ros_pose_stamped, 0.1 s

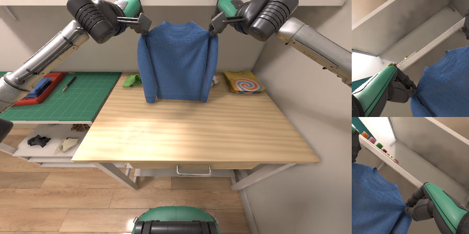R 684 -131 341, 69 17 -70, 68 18 71, 0, tips 15 37 125, 20 50 126, 5 50 126, -12 47 122, -28 49 109. L 683 115 340, 71 -14 -69, -68 13 -72, 0, tips 15 -40 124, 22 -51 126, 5 -50 125, -12 -47 122, -28 -49 109. Base. Head 0 38. Camera 168 0 453, 66 0 -75, 0 -100 0
right_pose: {position: {x: 0.6838, y: -0.1308, z: 0.3409}, orientation: {x: 0.566, y: 0.729, z: 0.302, w: 0.239}}
right_gripper: {position: 0.0000}
right_thumb: {thumb_x: 0.0148, thumb_y: 0.0369, thumb_z: 0.1249}
right_index: {index_x: 0.0199, index_y: 0.0502, index_z: 0.1255}
right_middle: {middle_x: 0.0055, middle_y: 0.0498, middle_z: 0.1257}
right_ring: {ring_x: -0.0122, ring_y: 0.0473, ring_z: 0.1219}
right_little: {little_x: -0.0278, little_y: 0.0488, little_z: 0.1092}
left_pose: {position: {x: 0.6830, y: 0.1151, z: 0.3404}, orientation: {x: -0.584, y: 0.711, z: -0.304, w: 0.246}}
left_gripper: {position: 0.0000}
left_thumb: {thumb_x: 0.0154, thumb_y: -0.0402, thumb_z: 0.1244}
left_index: {index_x: 0.0222, index_y: -0.0512, index_z: 0.1260}
left_middle: {middle_x: 0.0045, middle_y: -0.0495, middle_z: 0.1252}
left_ring: {ring_x: -0.0122, ring_y: -0.0471, ring_z: 0.1218}
left_little: {little_x: -0.0279, little_y: -0.0486, little_z: 0.1091}
base: {forward: 0.0000, left: 0.0000, turn_left: 0.000}
head: {pan: 0.001, tilt: 0.662}

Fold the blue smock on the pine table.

right_pose: {position: {x: 0.6837, y: -0.1309, z: 0.3411}, orientation: {x: 0.566, y: 0.729, z: 0.302, w: 0.239}}
right_thumb: {thumb_x: 0.0191, thumb_y: 0.0699, thumb_z: 0.1091}
right_index: {index_x: 0.0194, index_y: 0.0316, index_z: 0.1177}
right_middle: {middle_x: 0.0047, middle_y: 0.0410, middle_z: 0.1210}
right_ring: {ring_x: -0.0122, ring_y: 0.0480, ring_z: 0.1219}
right_little: {little_x: -0.0276, little_y: 0.0496, little_z: 0.1091}
left_pose: {position: {x: 0.6828, y: 0.1152, z: 0.3406}, orientation: {x: -0.584, y: 0.711, z: -0.304, w: 0.247}}
left_thumb: {thumb_x: 0.0191, thumb_y: -0.0715, thumb_z: 0.1089}
left_index: {index_x: 0.0185, index_y: -0.0319, index_z: 0.1172}
left_middle: {middle_x: 0.0043, middle_y: -0.0420, middle_z: 0.1204}
left_ring: {ring_x: -0.0122, ring_y: -0.0478, ring_z: 0.1218}
left_little: {little_x: -0.0276, little_y: -0.0493, little_z: 0.1091}
base: {forward: 0.0000, left: 0.0001, turn_left: 0.000}
